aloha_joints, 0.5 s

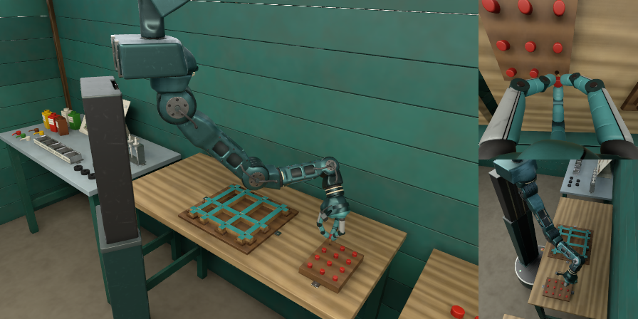R joints 10 38 59 -40 -89 -102, 574 -157 67, 0 -1 -100, 0 100 -1, 10, tips 0 -13 152, 11 6 152, -11 7 152. Torso joints 775. Base. Camera -144 -968 836, 36 83 -43, 92 -39 2
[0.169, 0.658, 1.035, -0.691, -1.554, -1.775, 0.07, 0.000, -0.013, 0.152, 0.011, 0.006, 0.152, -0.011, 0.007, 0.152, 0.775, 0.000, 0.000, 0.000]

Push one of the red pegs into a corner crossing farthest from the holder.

[-0.032, 0.477, 1.448, -0.701, -1.742, -1.912, 0.00, 0.000, -0.001, 0.145, -0.004, -0.003, 0.142, 0.004, -0.002, 0.143, 0.775, 0.000, 0.000, 0.000]
